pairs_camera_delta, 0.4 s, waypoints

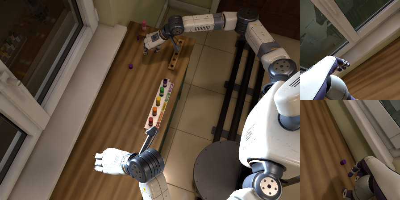R 6 -245 1513, -8 31 95, -96 21 -15, 18, tips 15 24 125, 16 70 126, 6 44 74, -10 40 66, -21 39 60. L -103 205 971, -1 40 91, 94 30 -13, 96, tips 15 12 123, 21 -106 124, 4 -106 125, -13 -107 122, -28 -104 102. Base. Camera 2144, 1 -40 -92

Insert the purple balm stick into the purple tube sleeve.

R: position x=-70 y=-120 z=+68 rotation rx=+20.7 ry=-8.8 rz=-7.4 grip=+1 thumb thumb_x=+0 thumb_y=+0 thumb_z=+0 index index_x=+0 index_y=+0 index_z=+0 middle middle_x=+0 middle_y=+0 middle_z=+0 ring ring_x=+0 ring_y=+0 ring_z=+0 little little_x=+0 little_y=+0 little_z=-1 | L: position x=+0 y=+0 z=+0 | base forward=+0 left=+0 turn_left=+0.0
